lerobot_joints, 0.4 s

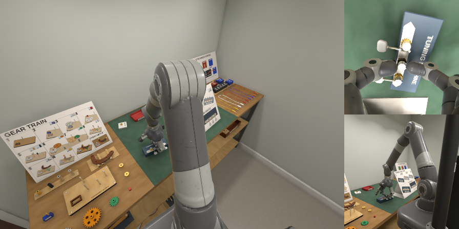R joints 17 24 8 118 -17 44 -25, 519 -88 47, 0 0 -100, 99 13 0, 14, tips 0 -19 156, 30 108 169, 0 18 160, -30 109 170. Torso joints 750. Base. Camera 12 112 766, 65 -40 -65, -53 -85 0
{"j1.pos": 17.3, "j2.pos": 24.5, "j3.pos": 7.6, "j4.pos": 117.8, "j5.pos": -16.8, "j6.pos": 44.3, "j7.pos": -25.0, "grip.pos": 9, "thumb_x.pos": 0.0, "thumb_y.pos": -19.0, "thumb_z.pos": 156.4, "index_x.pos": 30.3, "index_y.pos": 107.9, "index_z.pos": 169.5, "middle_x.pos": 0.0, "middle_y.pos": 18.3, "middle_z.pos": 159.7, "ring_x.pos": -30.3, "ring_y.pos": 108.6, "ring_z.pos": 169.8, "t1.pos": 750.0, "forward.pos": 0.0, "left.pos": 0.0, "turn_left.pos": 0.0}

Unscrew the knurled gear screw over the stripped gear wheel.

{"j1.pos": 7.5, "j2.pos": 24.5, "j3.pos": -3.8, "j4.pos": 117.7, "j5.pos": -9.0, "j6.pos": 44.4, "j7.pos": 17.0, "grip.pos": 5, "thumb_x.pos": 0.0, "thumb_y.pos": -15.7, "thumb_z.pos": 157.5, "index_x.pos": 30.3, "index_y.pos": 124.9, "index_z.pos": 156.4, "middle_x.pos": 0.0, "middle_y.pos": 14.4, "middle_z.pos": 159.7, "ring_x.pos": -30.3, "ring_y.pos": 125.0, "ring_z.pos": 156.9, "t1.pos": 750.0, "forward.pos": 0.0, "left.pos": 0.0, "turn_left.pos": 0.0}
